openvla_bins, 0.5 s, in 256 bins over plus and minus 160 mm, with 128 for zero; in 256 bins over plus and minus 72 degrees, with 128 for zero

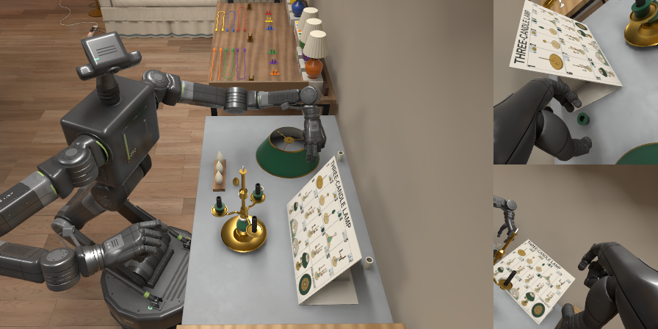R -217 193 967, 62 29 73, 63 -74 -24, 37, tips 15 11 113, 15 83 114, 6 44 74, -10 40 66, -21 39 59. L 239 -44 1531, 0 73 68, -13 -68 72, 48, tips 15 -15 124, 24 -78 126, 7 -79 125, -10 -40 66, -21 -39 60. Base. Camera 1197, 0 -73 -69

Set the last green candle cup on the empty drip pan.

126 127 128 128 128 128 98 128 128 128 128 128 128 128 128 128 128 128 128 128 128 128 127 126 128 128 128 128 128 128 128 128 128 128 128 128 128 128 128 128 128 128 128 128 161 141 128
